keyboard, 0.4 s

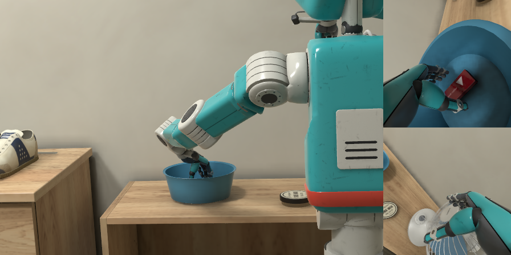R 289 109 1450, 0 100 0, 11 0 99, 63, tips 10 -8 81, 14 69 82, 3 70 83, -8 70 80, -19 69 68. L 3 416 1552, 0 100 0, -75 0 -67, 56, tips 10 2 82, 14 -63 83, 3 -64 83, -8 -64 80, -19 -64 70. Camera 451, -1 17 99, 100 5 0

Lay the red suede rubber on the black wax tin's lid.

L> f9 x13 thumb 0 -9 0 index 0 5 0 middle 0 4 0 ring 0 4 0 little 0 3 1
